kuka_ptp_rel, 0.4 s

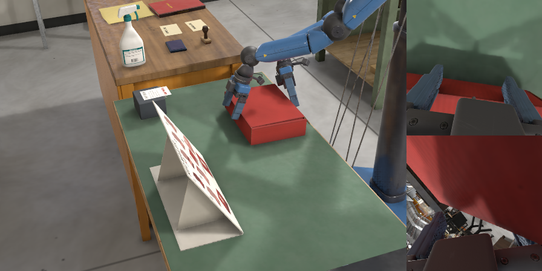R joints -1 -9 82 59 -75 8, 370 -26 63, 8 83 -55, -37 -48 -79, 94. L joints -28 34 41 -10 -56 32, 629 -33 70, 36 -2 -93, -1 -100 2, 94. Torso joints 815. Base. Camera 1163 1594 1094, -21 -81 -55, -96 29 -6

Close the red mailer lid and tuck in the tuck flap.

R: PTP_REL {A1 -0.03, A2 0.42, A3 5.07, A4 -1.14, A5 -2.85, A6 4.88}
R: GRIP(93.5)
L: PTP_REL {A1 0.04, A2 0.30, A3 -0.69, A4 -0.01, A5 0.36, A6 0.03}
SET_base({forward 0.3, left 0.1, turn_left 0.02})
